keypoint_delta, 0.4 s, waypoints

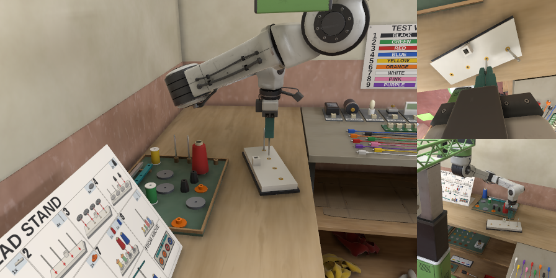R 185 426 1070, 0 100 0, 17 0 98, 5. Base. Camera 548, -2 38 93, 100 4 0

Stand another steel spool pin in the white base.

R501523499502500506500500496 B500500500
